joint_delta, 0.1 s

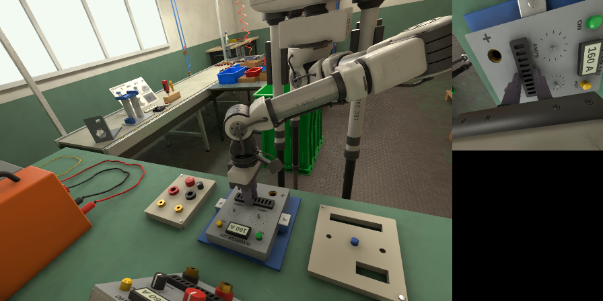R joints -51 107 98 121 79 75 -159, 651 -60 55, -1 0 -100, 100 4 -1, 25. Torso joints 635. Camera 1027 161 468, -70 -51 -50, -49 85 -17

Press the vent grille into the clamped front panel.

R499501499500499500501475
